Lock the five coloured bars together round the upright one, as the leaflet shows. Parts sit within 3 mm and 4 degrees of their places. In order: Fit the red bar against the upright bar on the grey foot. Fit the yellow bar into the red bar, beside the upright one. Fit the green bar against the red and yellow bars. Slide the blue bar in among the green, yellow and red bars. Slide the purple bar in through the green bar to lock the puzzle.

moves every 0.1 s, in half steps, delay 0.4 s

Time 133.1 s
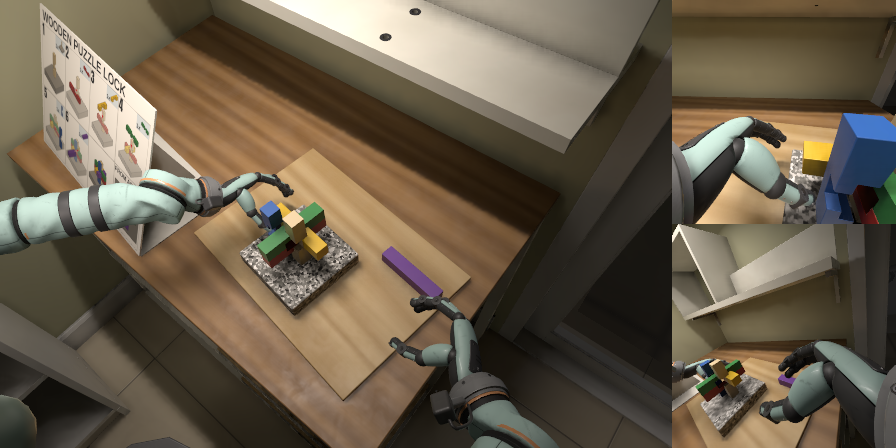C557 R513649308425547547552498585045t513510604i518568605m504569605e536659199 L462674372568571479471500404070t512502605i518419606m504419605e356634332

L508496489
L508496489
L505496491t501501500
L499498496
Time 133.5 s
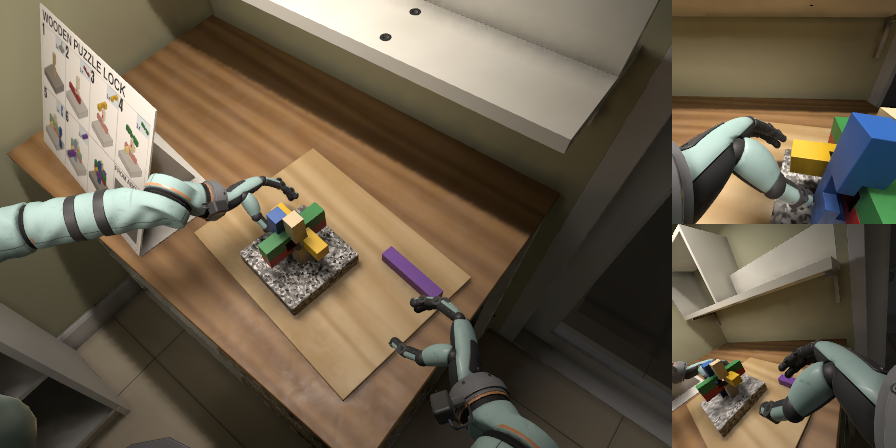C557 R513649308425547547552498585045t513510604i518568605m504569605e536659199 L464674370567571479471500404070t512502605i518419606m504419605e358636332

L490502497
L479504495t502501500
L474508488t501500500
L475510479
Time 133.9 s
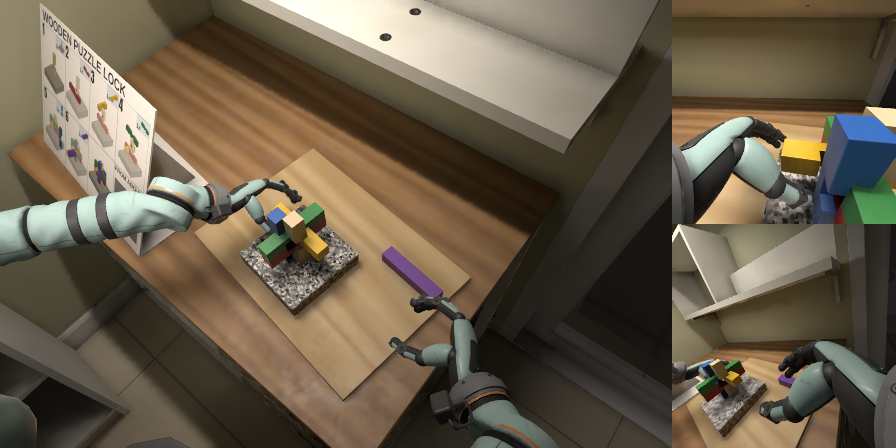C557 R513649308425547547552498585045t513510604i518568605m504569605e536659199 L466674368567571479471500404069t512501605i518419606m504419605e359638332

L490510473t499500500
L508506473
L515502482
L517500491
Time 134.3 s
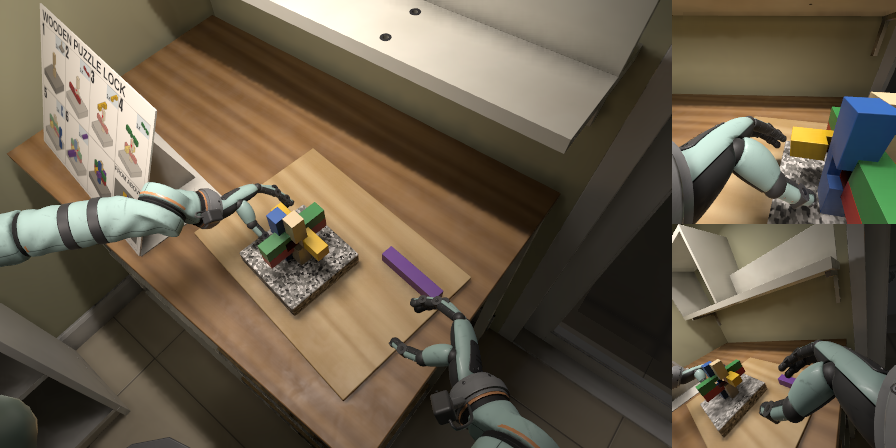C557 R513649308425546547552498585045t513510604i518568605m504569605e536659199 L461676367567571479471500404070t513502605i518419606m504419605e355637330

L514500498
L511498504
L511498506m499499500
L513498504
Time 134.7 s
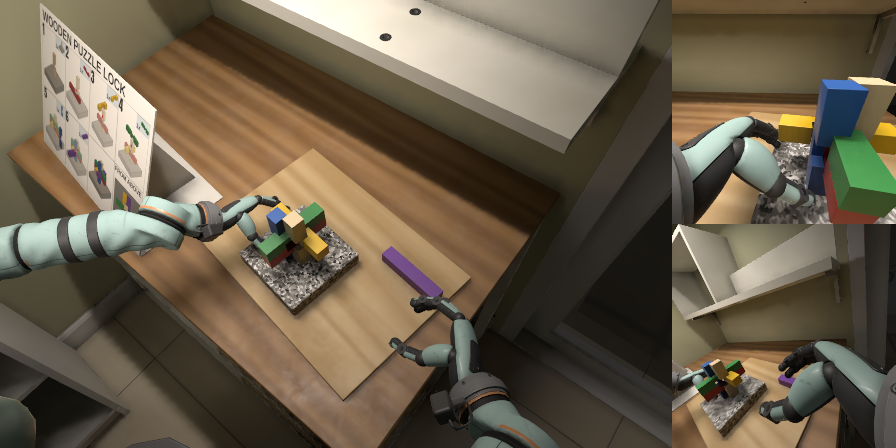C557 R513649308425546547552498585045t513510604i518568605m504569605e536659199 L463678362567571479471500404070t513502605i518419606m504419605e355641327

L513498504
L512498502t501499500
L508498501
L504498499
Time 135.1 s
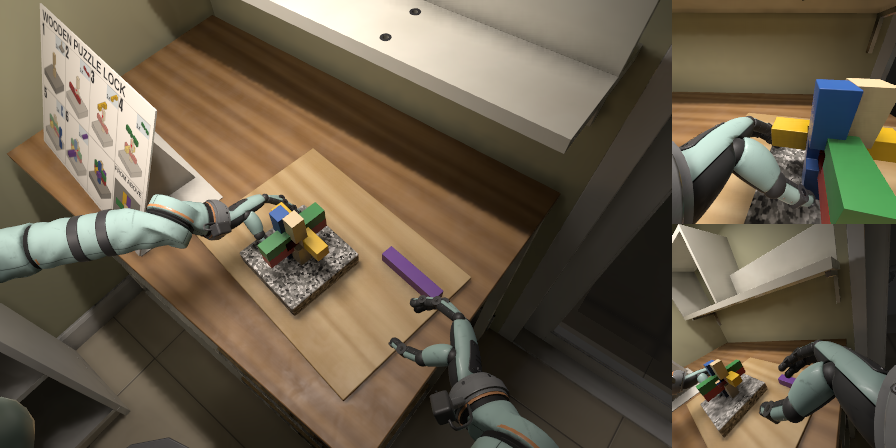C557 R513649308425547547552498585045t513510604i518568605m504569605e536659199 L465678363568571479471500404070t512503605i518419606m504420605e358642328

hold
Lm500498501
Lm500497501
hold
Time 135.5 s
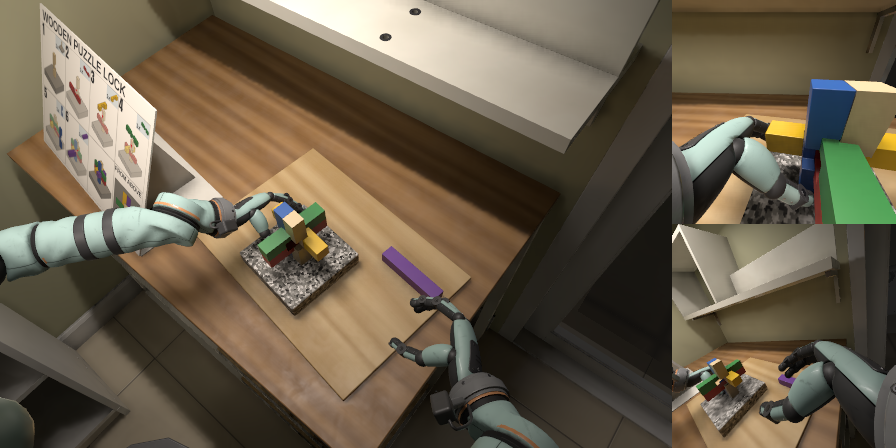C557 R513649308425547547552498585045t513510604i518568605m504569605e536659199 L467678364567571479471500404070t512502604i518419606m504420605e360643329

Lm499497500
hold
Lt501499500
Lm499497500
R503498495 L498496500
R514498486 L486492502
R528496474e508494475 L471486508
R541496460e510490460 L457474521m500501500
R548496453 L452462531502502500500t500496500i500501500m501502500
R542496457 L472438532505506505500t500491500i500507500m501508500
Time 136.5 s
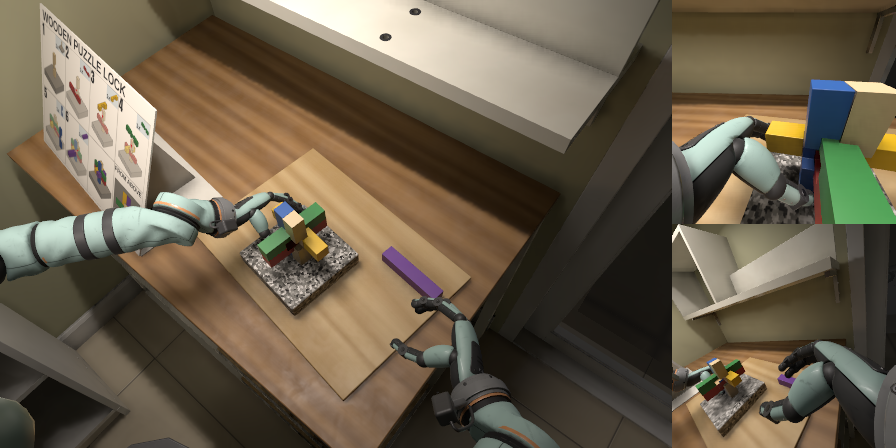C557 R514650307425547547552498585045t513510604i518568605m504569605e536659199 L467678364568571479471500404071t513502604i518419606m503418605e360643329

R530500469 L498418527508510513500t500489500i500511500m500512500
R518500483 L523406519511512519500t500495500i500510500m500512500
L544408512513516520500t500495500i500503500m500505500
L570432506513518522500t500499500m500500499
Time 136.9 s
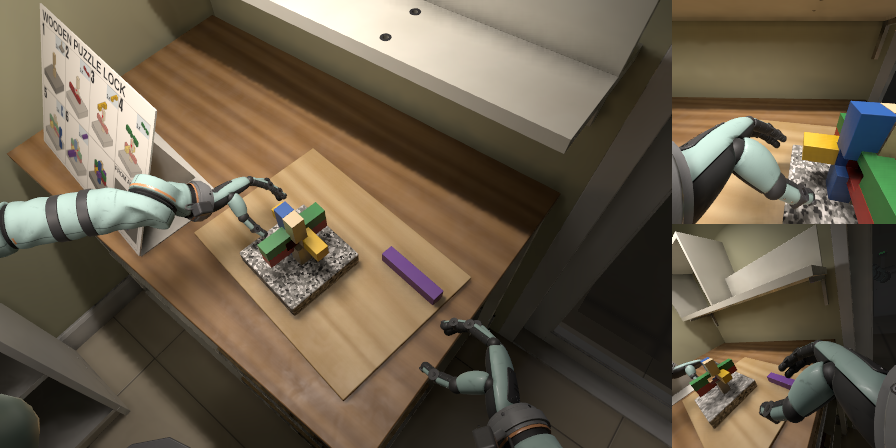C557 R523649299425547547552497585045t513510604i518568605m504569605e538656190 L458672370567572479470501405068t513500604i518420606m503418605e353634330

L593460499513516522500t500494500i500502500m500501500
L604488491513514520500t499499500i500501500m500502500
R500496498 L605508485513514518500t500497500m500502500
L601522475513514518500t500491499i500505499m500504499
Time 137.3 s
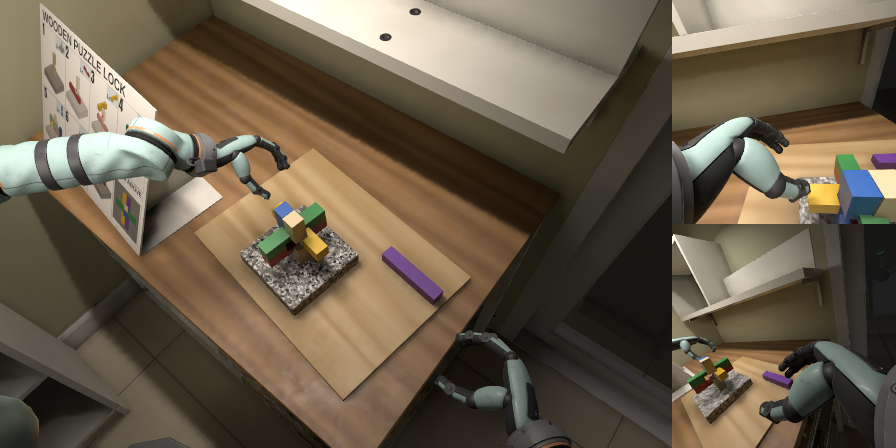C557 R526650296425546547552498585045t513510604i518568605m504569605e539654185 L465653374554582480459504409049t513492604i518429606m503430605e358617340

L595534462515514518500t500501500i500501500m500501500
L581546448515516520500
L566554438516518524500
L557558437518520528500m500499500
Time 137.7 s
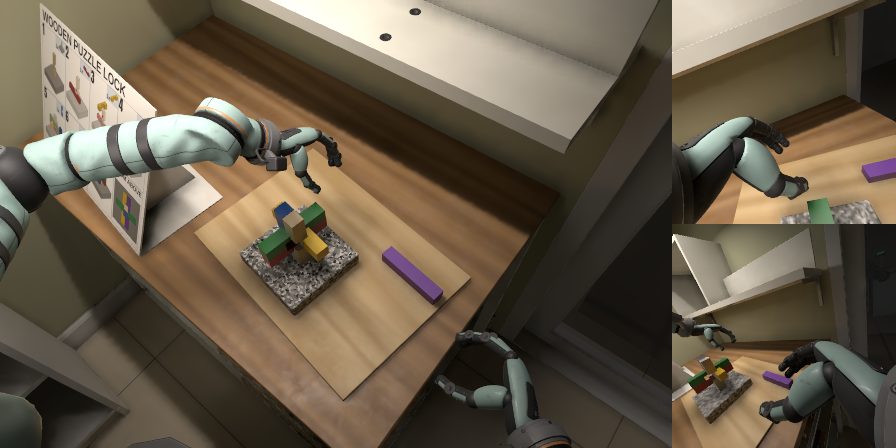C557 R526650296425547547552498585045t513510604i518568605m504569605e539654185 L487653372537591482448505415045t513489604i518430606m503431605e381621348

L554558440520522529500
L542546453518520524500
L526530470513514518500
L510512484507508509500
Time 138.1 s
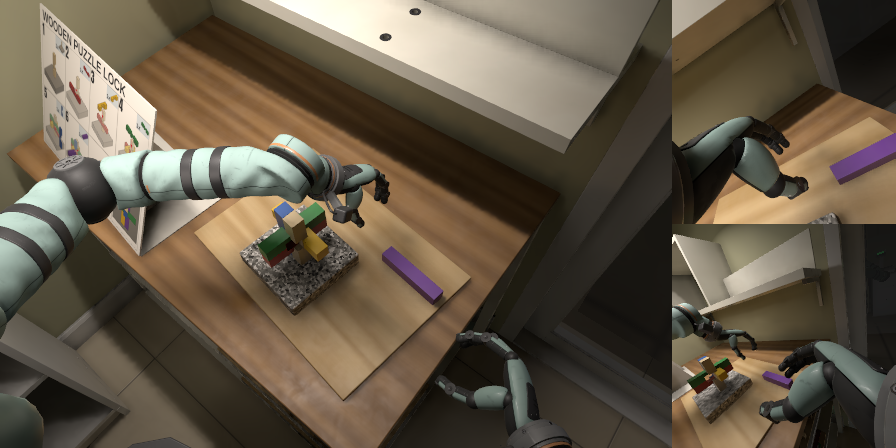C557 R526649296425547547552498585045t513510604i518568605m504569605e539654185 L504665361518598490436504423045t513489604i518431606m503432605e403627348

L501500494
hold
hold
hold
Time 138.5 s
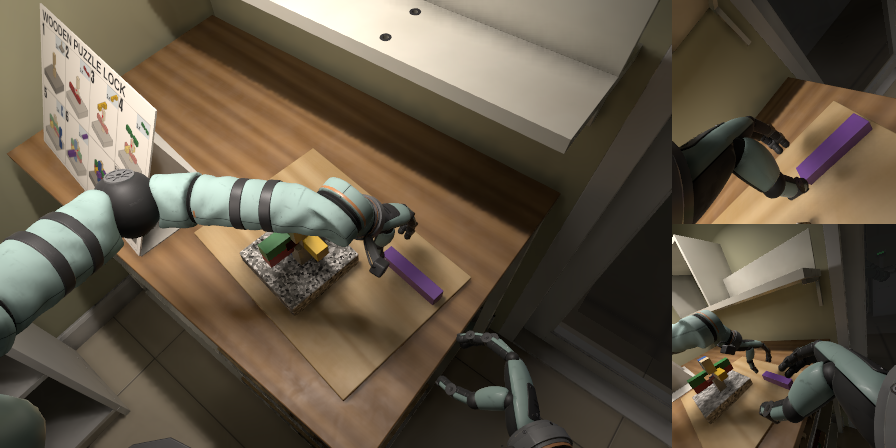C557 R527650296425546547552498585045t513510604i518568605m504569605e539654185 L512674353500600500427500432046t513490604i518431606m503431605e419629344

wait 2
R496498501 L496496501
hold
L498498500
hold
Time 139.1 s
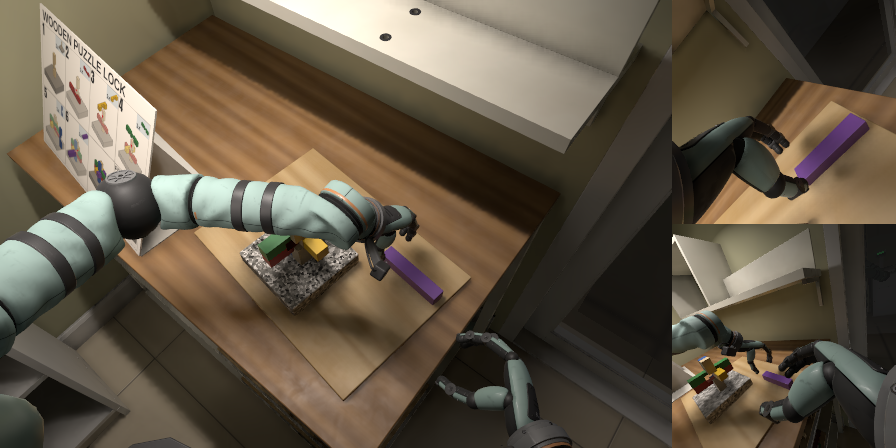C557 R527649296425546547552498585045t513510604i518568605m504569605e539654185 L512674352500600500426501433046t513490604i518431606m503431605e419630344

hold
R498496498 L498516500
L498534502t500497500i500503500m500503500
L496536503t500495500i500505500m500505500e505512493
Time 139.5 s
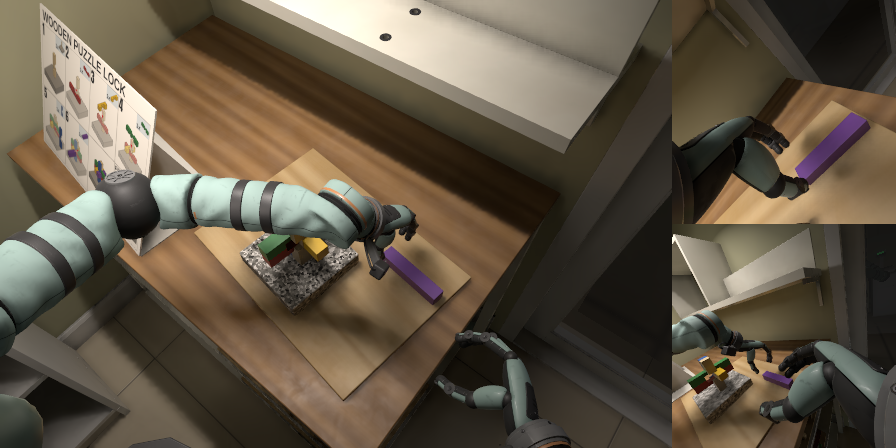C557 R526650296425546547552498585045t513510604i518568605m504569605e539654186 L512674353500600500426501433046t513490604i518431606m503431605e419630344

L496532501
L498526500500498500500t500496500i500502500m500501500
L498522498t500491499i500505499m500503500
L498510498500500500500t500499500i500502499m500501500
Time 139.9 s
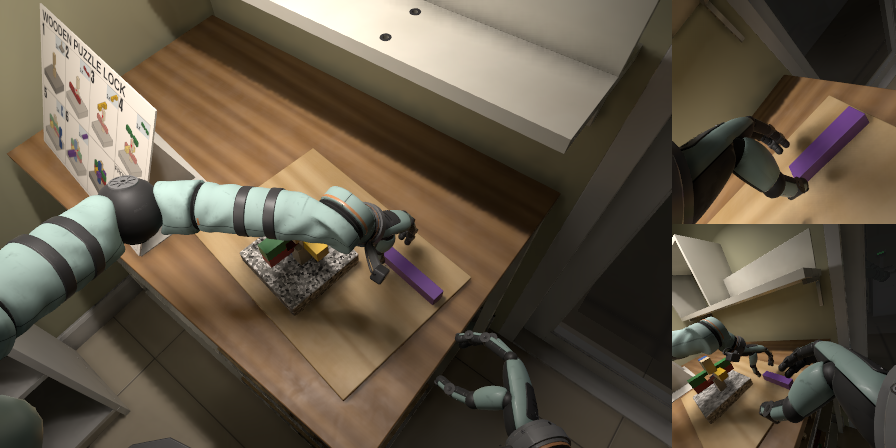C557 R526650296425546547552498585045t513510604i518568605m504569605e539654185 L512680353500600500426500433044t513489604i518433606m503433605e419632343

Li500501500
Li500498500
Lt500498500i500502500m500503500
Lt500495500i500505500m500505500
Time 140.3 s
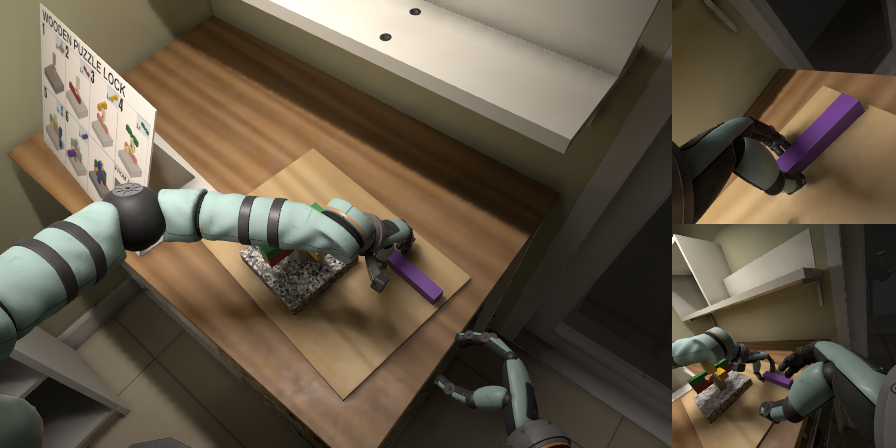C557 R526650296425546547552498585045t513510604i518568605m504569605e539654185 L511686353500600500427500432032t513482604i518438605m503436605e420634341

hold
Lt500496500i500504500m500505500
Lt500496500i500505500m500505500
Lt500496500i500505500m500505500
Lt500501500i500505500m500505500
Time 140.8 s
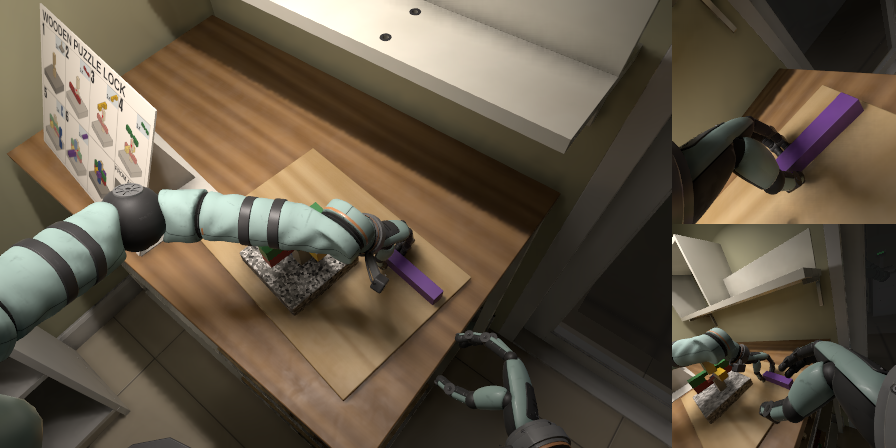C557 R526650296425546547552498585045t513510604i518568605m504569605e539654185 L512686353500600500427500432028t513481604i518441605m503440605e420634341

Lt500496499i500502499m500501499
Lt501489497i500505498m500502499
L498498498t501482495i500507497m500503498
L498494498i500508497
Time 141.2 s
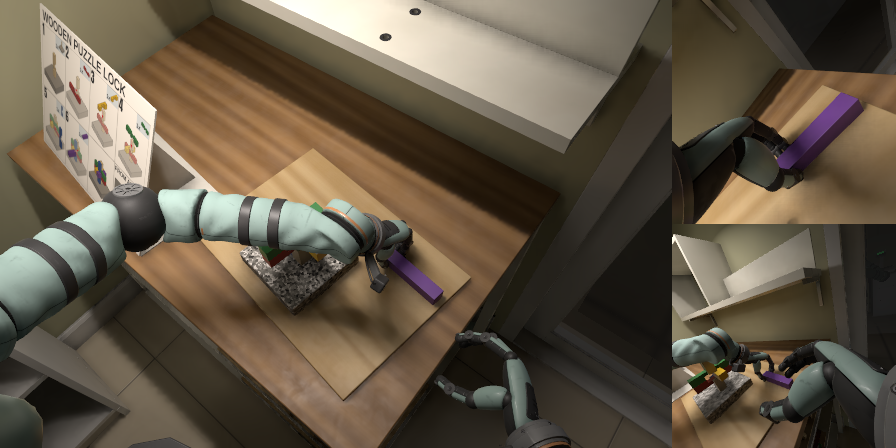C557 R526650296425546547552498585045t513510604i518568605m504569605e539654185 L512686353500600500427500432021t513478605i518445606m503445606e420634341

L498476498t501484495i499510497m500506498
L498456500
L498450500
L500454498
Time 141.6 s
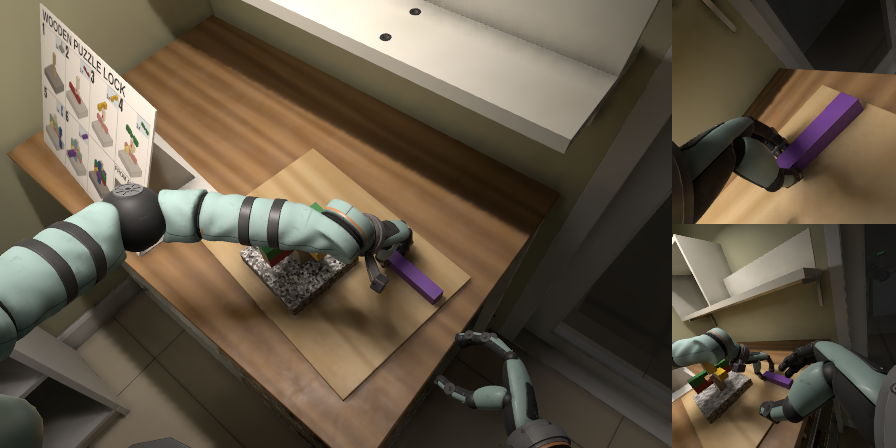C557 R526650296425546547552498585045t513510604i518568605m504569605e539654185 L511686353500600500427500432019t513477604i518445605m503445605e420634341

L498470498
hold
L498496500
hold
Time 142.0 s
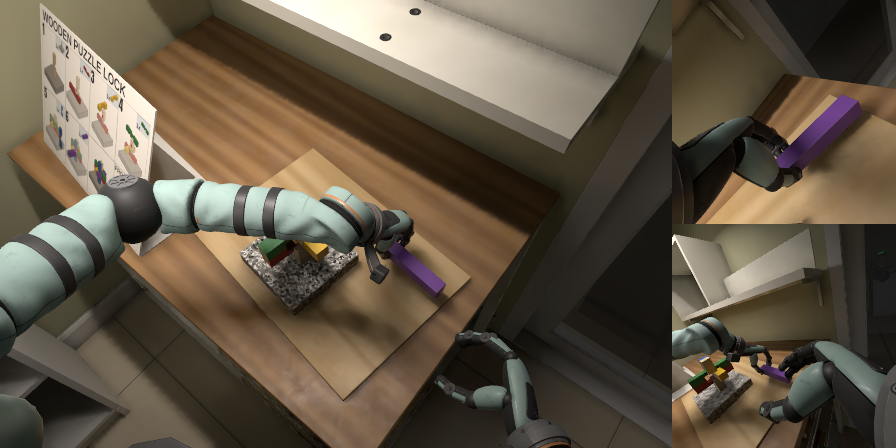C557 R526650296425546547552498585045t513510604i518568605m504569605e539654185 L511678353500600500427500432018t513476604i517445605m503445605e419631343

hold
L495492493505510505500
L492488487512522510500
L491484481518532514500
L489480477523540519500
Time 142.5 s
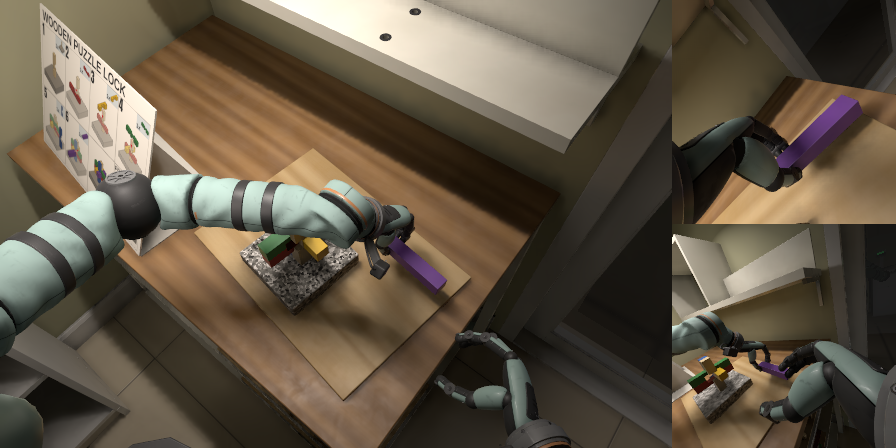C557 R526650296425546547552498585045t513510604i518568605m504569605e539654185 L511675353500600500427500432018t513476604i517445605m503445605e419630344

L486478476525544521500
L486478476525544521500e503472510
L484480474526544523500
L484480474526544523500
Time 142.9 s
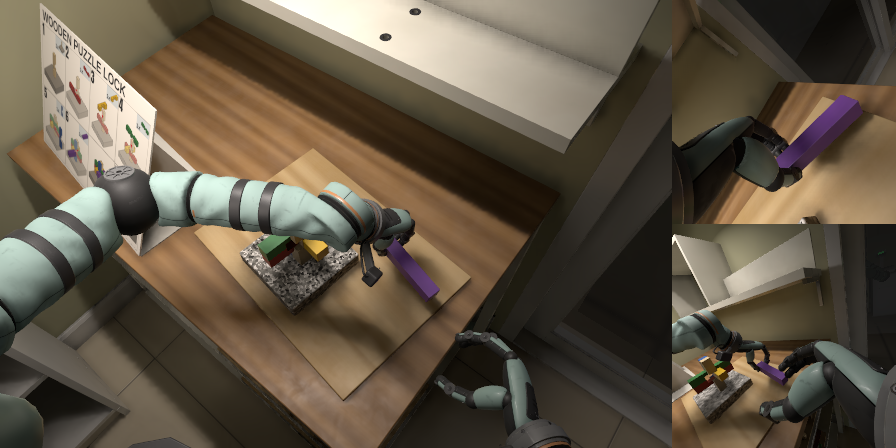C557 R526650296425546547552498585045t513510604i518568605m504569605e539654185 L510674351494599509417500444018t513476604i517445605m503445605e419628344

L484482474525544521500
L484482474525544521500
L482482474527544520500
L482484472527544520500
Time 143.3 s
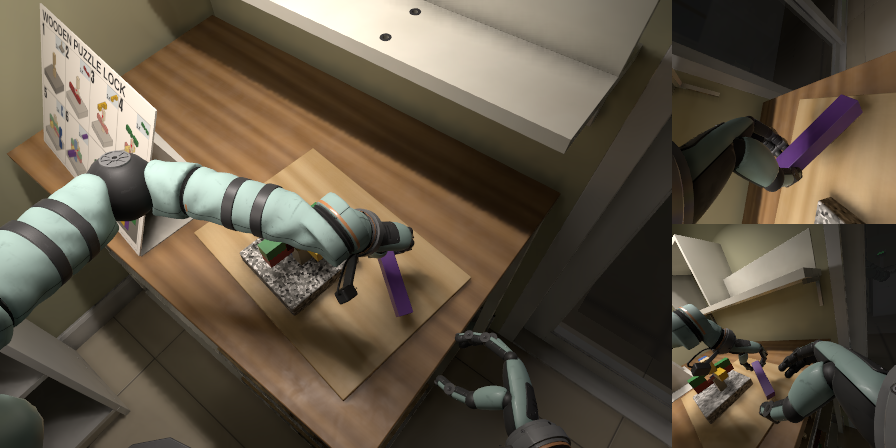C557 R526650296425546547552498585045t513510604i518568605m504569605e539654185 L507670347485593533404493475018t513476604i517445605m503445605e420622346

L482484474529544520500
L480486475529544520500
L480486473529542520500
L480488473529542520500
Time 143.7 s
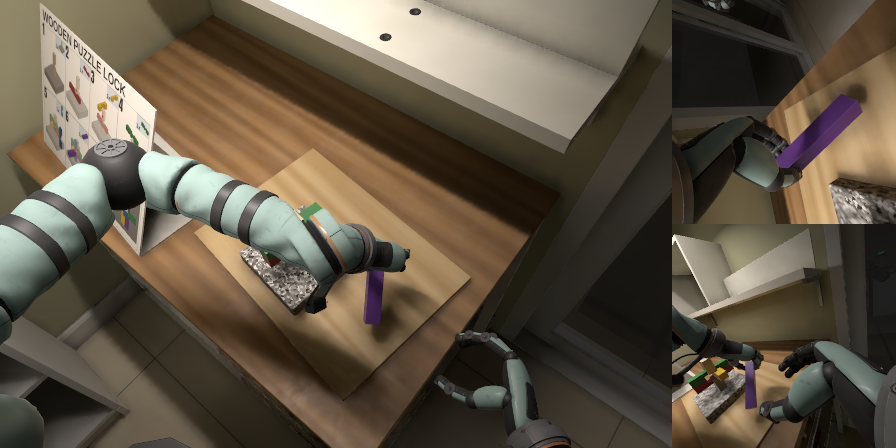C557 R526650296425546547552498585045t513510604i518568605m504569605e539654185 L504666342486581557402480506018t513476604i517445605m503445605e420618348

L480490475531542520500
L480490475531542520500
L478492475531540520500
L478494475533540517500
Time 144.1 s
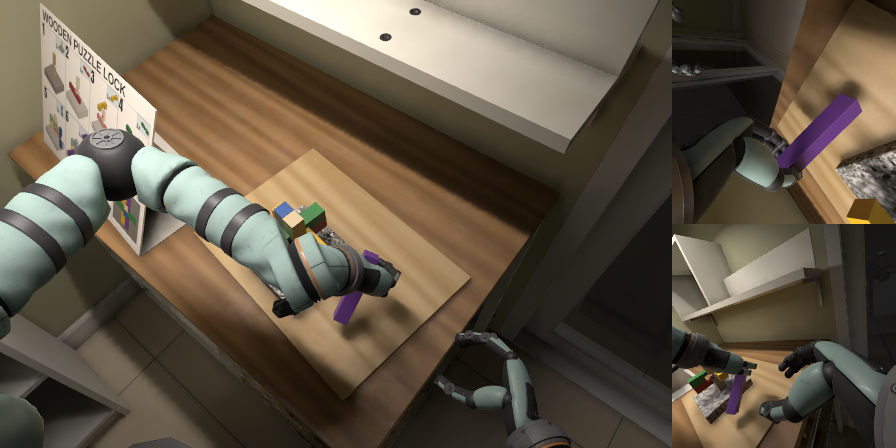C557 R526650296425546547552498585045t513510604i518568605m504569605e539654185 L500663337498564576413461531018t513476604i517445605m503445605e420614349

L478496475535540517500t500485496e508484499
L476496475535538519500
L476496473535536521500
L478498473535536521500
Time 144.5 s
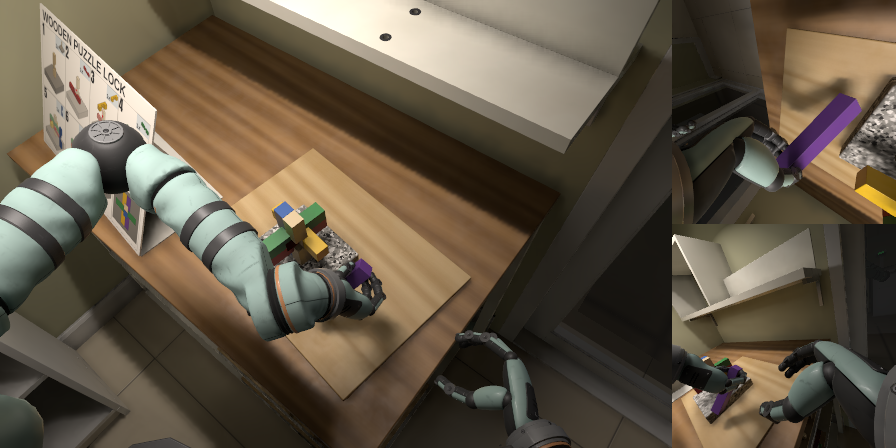C557 R526650296425546547552498585045t513510604i518568605m504569605e539654186 L497660331517545588434439544018t513476604i517445605m503445605e420611349

L478498475537536521500
L476498475537534521500
L476500475537532521500
L481500481535530519500
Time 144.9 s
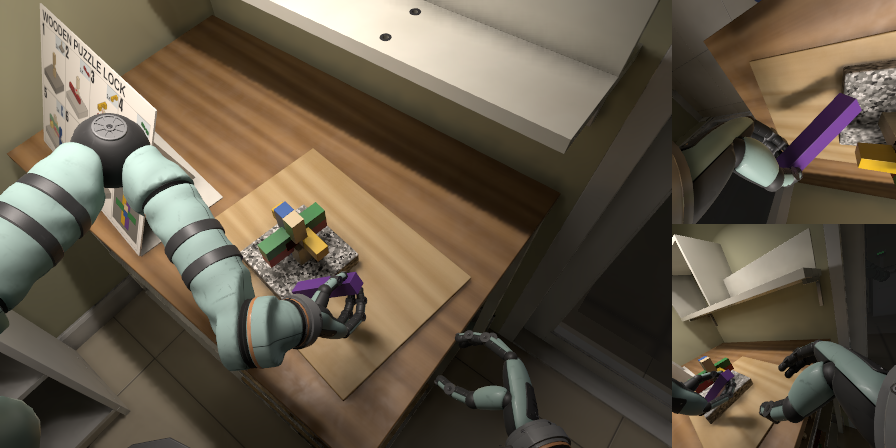C557 R526650296425546547552498585045t513510604i518568605m504569605e539654185 L493660326539525589458419541019t513476604i517445605m503445605e422608349

L490506497526524514500
L498512514518514510500
L506514527509506505500
L511514531
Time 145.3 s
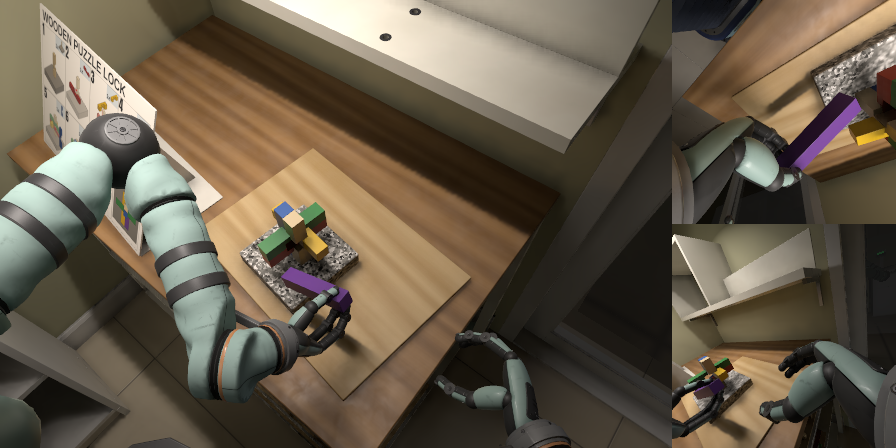C557 R526650296425546547552498585045t513510604i518568605m504569605e539654186 L488659320560508579481405524019t513476604i517445605m503445605e426607347

L507508519
hold
hold
hold
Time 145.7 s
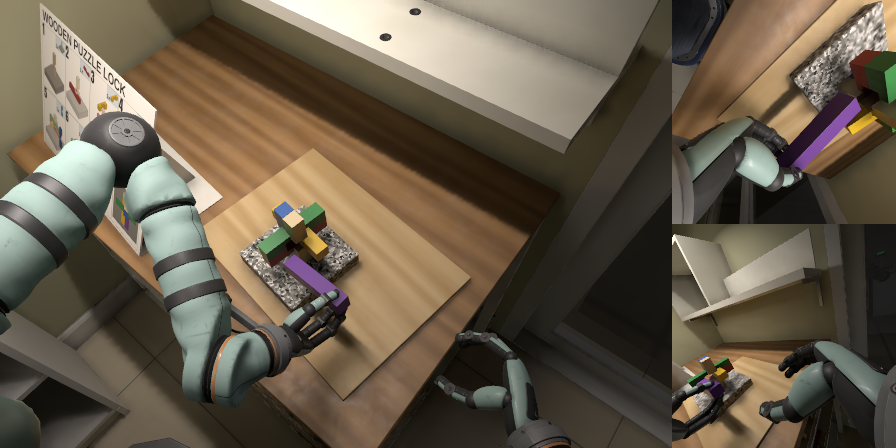C557 R526650296425546547552498585045t513510604i518568605m504569605e539654186 L489662322570502572491401511019t513476604i517445605m503445605e426606348

hold
hold
hold
L497500507502506500500
L494502513504512501500
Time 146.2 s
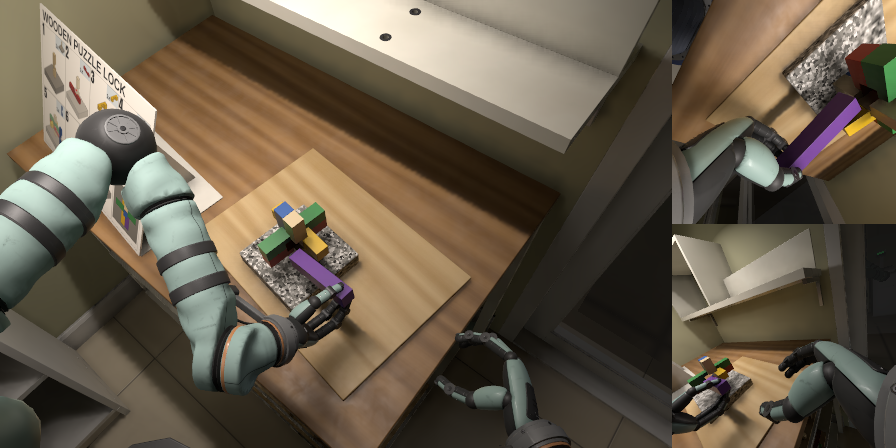C557 R526650296425546547552498585045t513510604i518568605m504569605e539654185 L490663325569502572491401511019t513476604i517445605m503445605e425606348

L492500511
L491498507
L495494505
L496494503502502502500t499485495
L496498501505502503500
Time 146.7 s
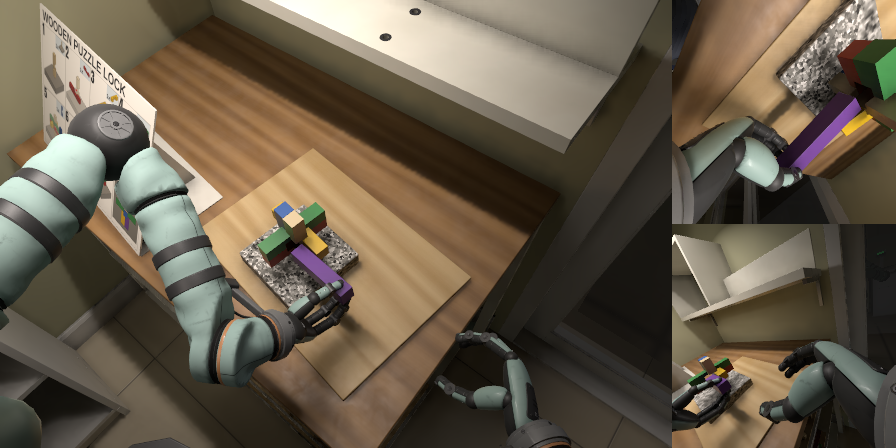C557 R526650296425546547552498585045t513510604i518568605m504569605e539654186 L489664327573501568492401510019t513476604i517445605m503445605e423605349

L496506501507502505500
L496510503509502507500
L496508503509502509500
L496508501509502509500
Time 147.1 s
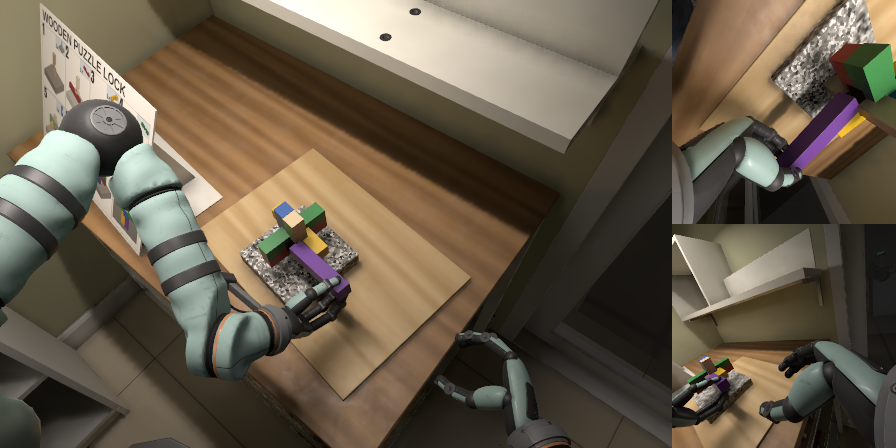C557 R526650296425546547552498585045t513510604i518568605m504569605e539654185 L488664328574501567493401509018t513476604i517445605m503445605e421603350

L496508503509502507500
L493506505507502505500e506496499
L489502508
L489498510502498502500
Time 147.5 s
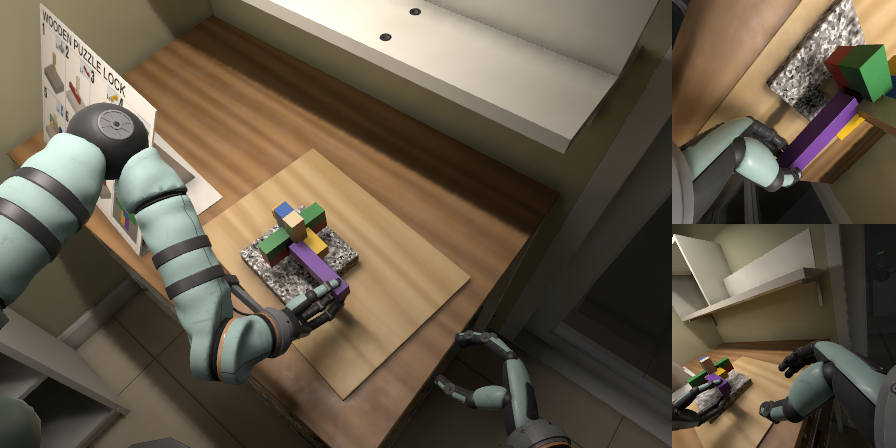C557 R526650296425546547552498585045t513510604i518568605m504569605e539654186 L488666328575501566499400502018t512476604i517445605m503445605e422604349

L489498510500494502500
L493498507
L496496503
hold
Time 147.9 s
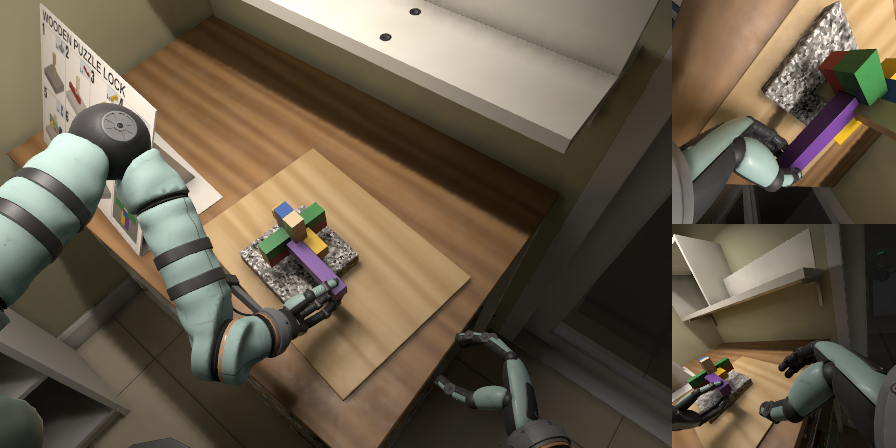C557 R526650296425546547552498585045t513510604i518568605m504569605e539654186 L487668330575501566502400498018t512476604i517445605m503445605e423604349

hold
hold
hold
hold
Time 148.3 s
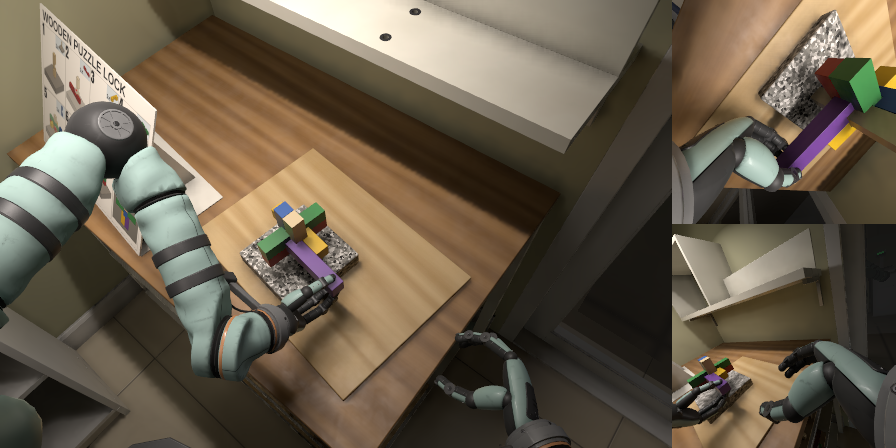C557 R526650296425546547552498585045t513510604i518568605m504569605e539654186 L486668331574501567503400499018t512476604i517445605m503445605e422604349

L487498510
L475496524
L470496529
L470496529
L472496528
L475496526
L479498519
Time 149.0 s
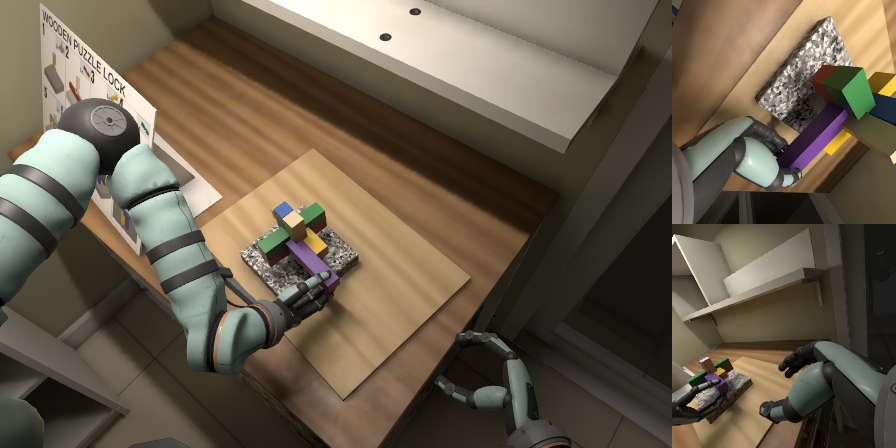C557 R526650296425546547552498585045t513510604i518568605m504569605e539654186 L483668334574501567503400499018t512476604i517445605m503445605e419603350

L484498512
hold
L496496501
L498496500
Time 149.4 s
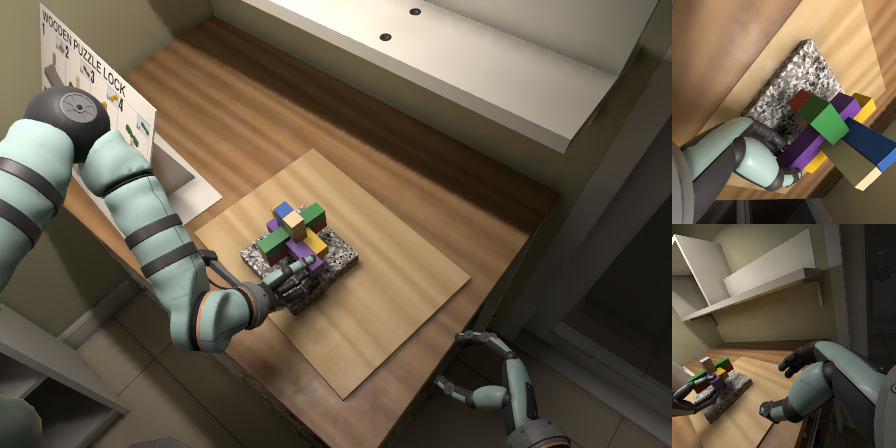C557 R526650296425546547552498585045t513510604i518568605m504569605e539654186 L477668340574501567503400499018t512476604i517445605m503445605e411600352

hold
hold
hold
hold
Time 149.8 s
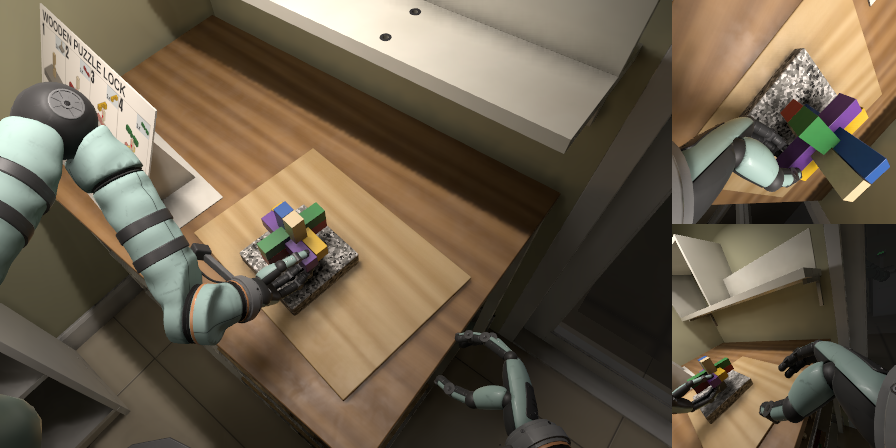C557 R526650296425546547552498585045t513510604i518568605m504569605e539654186 L475668342574501567503400499018t512476604i517445605m503445605e408599353

L496498501
L494498503
L496496503
L498496500
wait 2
